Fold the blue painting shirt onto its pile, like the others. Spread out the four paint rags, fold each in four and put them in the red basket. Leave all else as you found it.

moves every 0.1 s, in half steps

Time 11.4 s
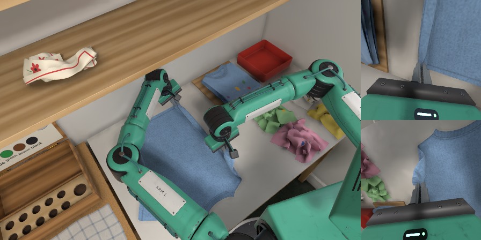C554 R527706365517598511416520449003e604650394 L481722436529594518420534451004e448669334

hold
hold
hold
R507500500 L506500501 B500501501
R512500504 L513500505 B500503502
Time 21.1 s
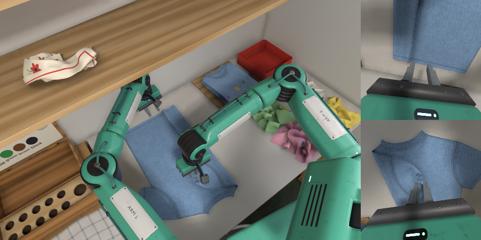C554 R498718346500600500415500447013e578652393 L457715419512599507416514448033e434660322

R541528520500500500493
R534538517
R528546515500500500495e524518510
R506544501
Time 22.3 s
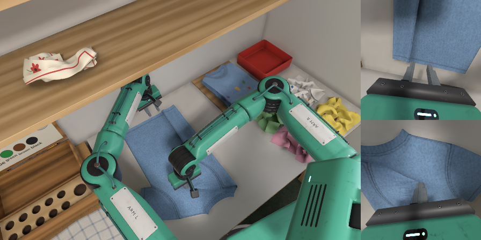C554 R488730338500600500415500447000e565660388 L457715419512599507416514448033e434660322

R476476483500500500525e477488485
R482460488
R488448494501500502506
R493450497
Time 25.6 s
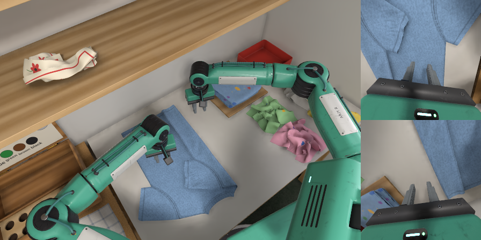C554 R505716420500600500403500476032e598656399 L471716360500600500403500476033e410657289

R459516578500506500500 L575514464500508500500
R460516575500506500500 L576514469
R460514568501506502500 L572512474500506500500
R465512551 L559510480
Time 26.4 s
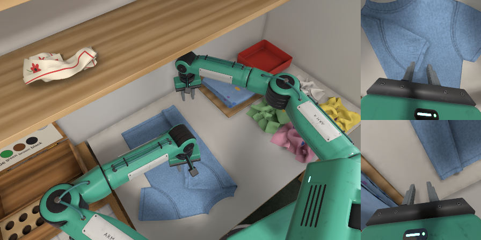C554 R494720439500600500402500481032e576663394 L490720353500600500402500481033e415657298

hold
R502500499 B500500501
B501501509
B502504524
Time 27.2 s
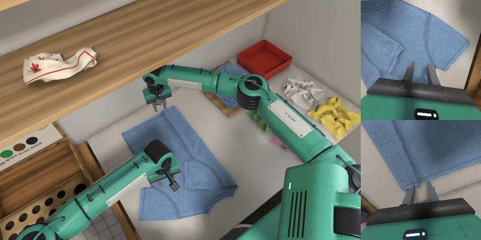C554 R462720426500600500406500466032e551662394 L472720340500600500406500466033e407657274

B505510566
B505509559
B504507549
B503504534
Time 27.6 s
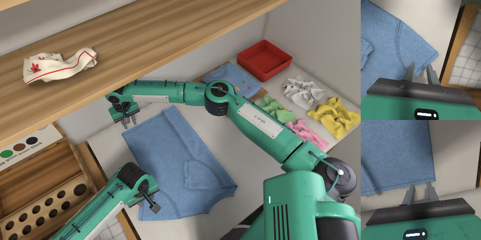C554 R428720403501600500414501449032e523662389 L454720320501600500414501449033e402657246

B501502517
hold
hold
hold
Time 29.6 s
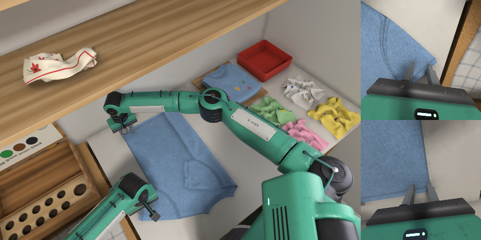C554 R425732401500600500415500448031e518670387 L452731319499600500414499448033e402663242

hold
hold
R506504501500502500494 L506508501500500500493
R510504503500502500490 L510506503500500500490
R511504505500500500490 L511504505499500498494
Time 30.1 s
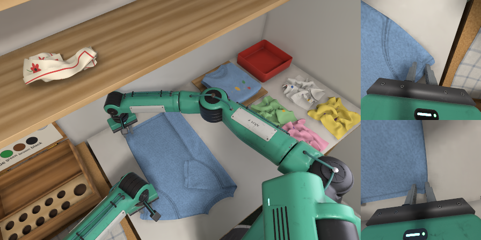C554 R426732401500600500414500449021e518670388 L453731319499600500415500448023e402663242

R509504506501500502491 L510506503499500498490
R509504506 L510506503
R510504503498500501496 L510504503500500500495
R510504503 L508506504
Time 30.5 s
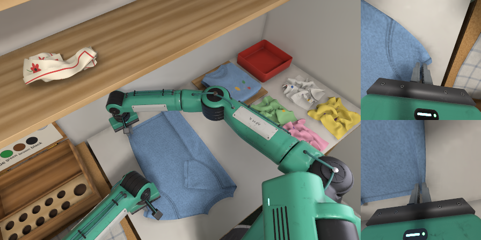C554 R427732402500600500414500449007e520670390 L454731320500600500415500448007e402663244

R508504504500500500495 L507506503500500500495
R507504503 L507506503
L506506501
R504504502
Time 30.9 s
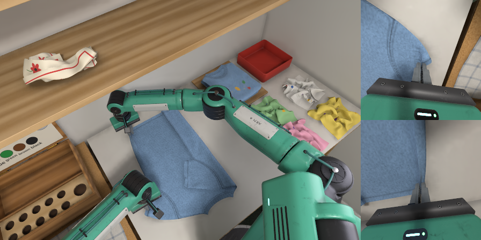C554 R428732403500600500414500448004e521670390 L455731320500600500415500448003e403663245

hold
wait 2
R506500501498500501500 L508496501
R507496503 L513486505498500501500
R510490503498500504500 L519474509e507478524
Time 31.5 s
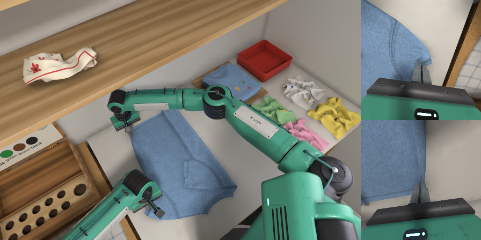C554 R429732403500600500414500449004e522669391 L456730321499600500415499448003e403662246

R510484503497500507500 L521464512500500503500e510470527
R512482504496500508500 L526458513498500504500
R513484505496500508500 L530458515
R515484507496500508500 L530460518498500504500
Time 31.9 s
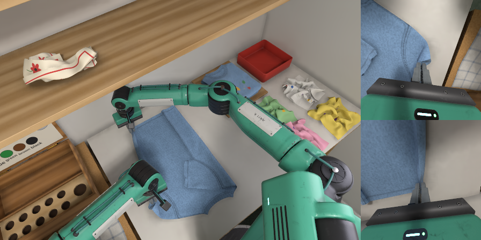C554 R430728404495600497414494449004e527668395 L461721324497600498415497448003e405656253

R515486507496500508500 L531462520498500504500
R515488507494500509500 L534464520496500505500
R513488505491500511500 L535466519496500505500
R516490508490500514500 L537466521497500507500
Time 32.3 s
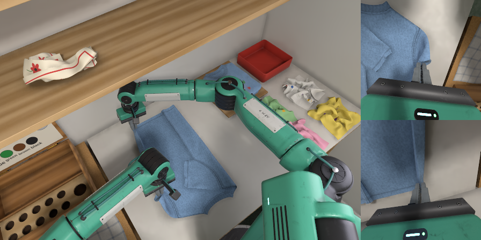C554 R433726405489599494415488449004e533668400 L467714327494600496415493448003e409651262

R516488508492500513500e535496522 L539466521496500508500
R517488507492500513500e535496522 L541468523496500508500
R517488507492500513500e535502519 L542472524497500507500
R519494509490500514500e538510519 L542478524496500505500
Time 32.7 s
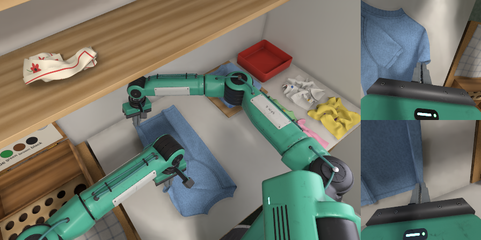C554 R436723408478597487417475450004e542668405 L476706333489599494415487448003e415645273

R519494509490500514500 L542484524495500506500
R519498509492500513500 L541494523496500508500e541478552
R517498507494500512500 L541502523497500507500
R516500508494500512500 L541510523497500507500
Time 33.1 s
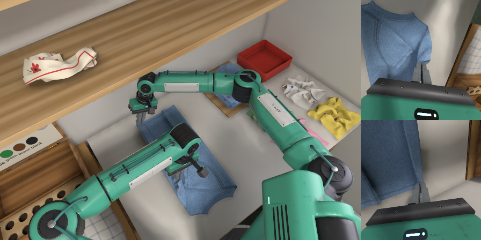C554 R440722410469593481420464452004e550671409 L485704338484598490416481449003e424641284

R517504507494500512500 L541518523496502505500
R516506508494500512500 L541526523496502505500
R516506508494500512500 L542530522499500506500
R517508507494500512500 L541532523499500506500
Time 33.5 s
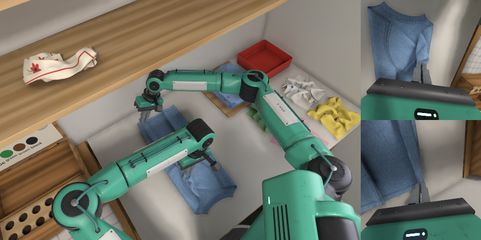C554 R443723412461589477423455454004e558674411 L494709344480597488417476450003e432642294

R516508506494500512500 L539532521497500507500
R515508507494500509500 L538532519497500507500
R515510507496500508500 L537532521496500505500
R515510507496500508500 L534534520496500505500
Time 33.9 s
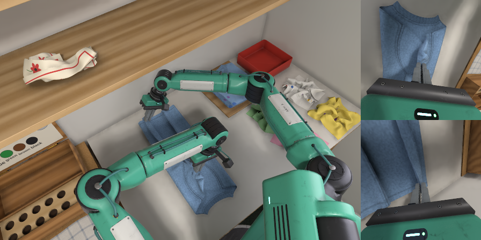C554 R447725414455585473427448456004e564678413 L502715349475596485418471451003e442646304

R515512504496500505500 L533534519499500506500
R513510505496500505500 L530536515499500506500
R511508505 L529534514498500504500e538510527
R510508503498500504500 L522528511498500504500e532508521
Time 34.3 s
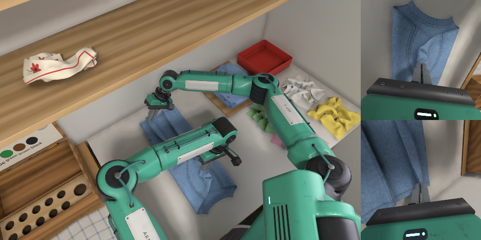C554 R450727416452583471429444457004e568681413 L509723353472594483419467451003e450649311

R508506501 L515518507
L507510503
hold
hold
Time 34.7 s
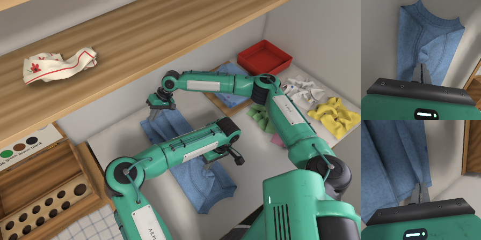C554 R451728416451582470430443458004e569682413 L511725354471594483420466451003e453650313

hold
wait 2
L499500496
R498500497 L497502495
hold
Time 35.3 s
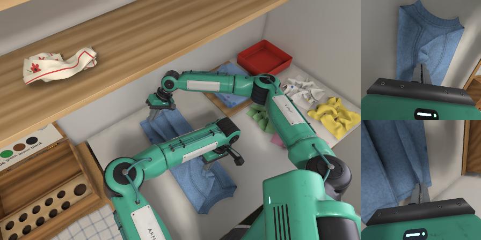C554 R450728416451582470430443458004e569682413 L511725354471594483420466451003e453650312

hold
L500500497
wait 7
R500500497500500500510 L500500497502500499510
R500500497503500498500 L498500497502500496500
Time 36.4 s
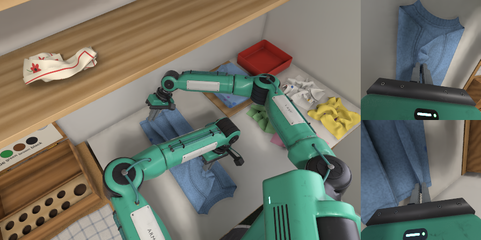C554 R450728416451582471429443458014e569682413 L511725354471594483419467451013e452650312

R500498497504500495500 L498502497506500491500
R500498497504500492510 L499502496508500487509
R500498497506500491500 L502502499508500484500
R503500498507500490500 L503502500508500484500
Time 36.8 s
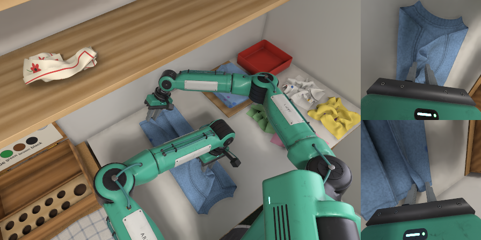C554 R450727416456586474426449456024e567679413 L510725354481597488417477450022e447652309

R508500501510500486500 L506504501513500481500
R513502505510500483500 L511508502515500477500
R515502507511500480500e478474496 L514508502516500474500
R520502511511500480500e480474497 L518508505516500474500
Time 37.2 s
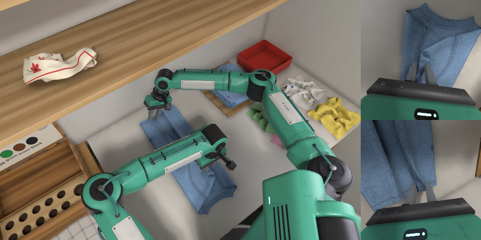C554 R453727418467593480421462452024e564675413 L513726355498600499414497448022e439656304

R524500513512500482500e482476498 L527506510514500478500
R526502513513500481500e486478498 L536504516510500483500
R529502514512500479500e483476497 L547502521508500487500
R526498513512500479500e483478497 L547500521508500487503
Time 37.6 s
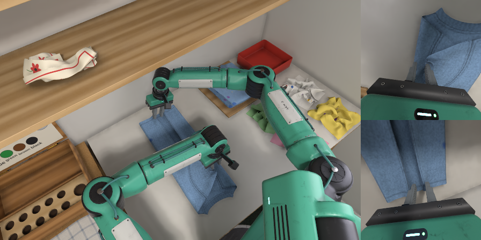C554 R459728421481598489416478450024e562670413 L521727359510599506415512449022e438661304

R525496512512500482500 L536498516507500490500
R522492507510500483505 L519492509504500495503
R520484503510500486500 L511480505
R518472502508500487506 L506468501500500500503
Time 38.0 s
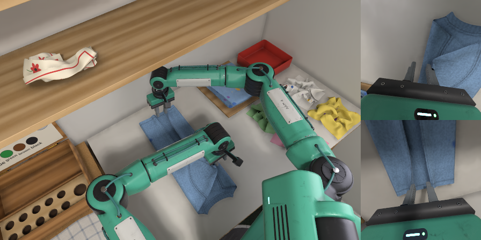C554 R463725423493600496415492449031e560666412 L525723361514599508415516449031e440662306

R518462497506500488500 L504458499500500503500e507470503
R514458495506500491500 L502454499e510464503
R510464493505500494500 L502460499
R507476495504500495500 L500472497498500501500
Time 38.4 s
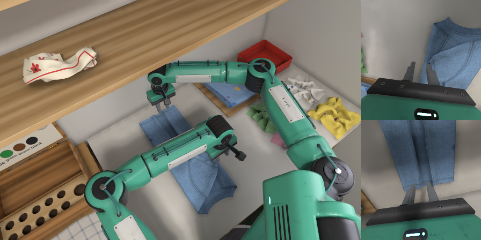C554 R466717423498600500414498449031e560661412 L526715361512599508415515449031e441656306

R502486496 L499486498
L499496498
L500500497
hold
B500500499
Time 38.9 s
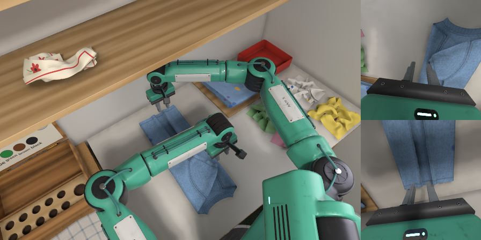C554 R466716423499600500414500449031e560660412 L525713362512599507415514449031e442655306

B498500490
B495499473
B492498456
R506498498500500500500 B490498444
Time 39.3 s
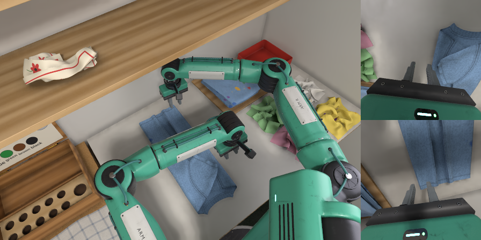C554 R484716429500600500410500457031e573660410 L537713363512599506411514457031e447655313

B489498440
B490498444
B492498455
R496502498 B495499472
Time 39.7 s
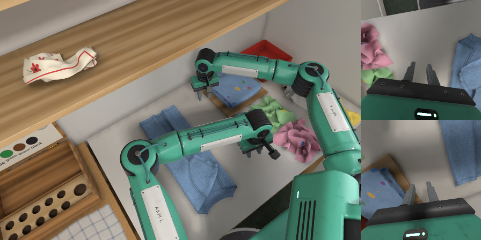C554 R514715436500600500404500471031e600660403 L557713362513599504405513471031e461655328

hold
hold
hold
hold
